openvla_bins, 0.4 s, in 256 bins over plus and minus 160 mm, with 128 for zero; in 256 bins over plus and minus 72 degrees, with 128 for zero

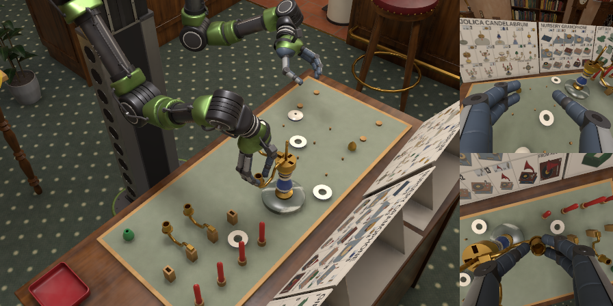R 76 58 1195, 14 83 55, -79 42 -44, 19, tips 0 -19 145, 12 17 147, -12 18 146. L 241 -236 1430, 48 84 -25, -86 39 -34, 50, tips 0 34 146, 12 -33 146, -12 -34 147. Base. Camera 1112, -4 -69 -72

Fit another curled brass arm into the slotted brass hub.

127 122 123 128 128 128 62 128 124 129 128 134 128 128 133 128 128 128 128 128 128 128 102 128 128 128 128 128 128 128 128 128 128 128 128
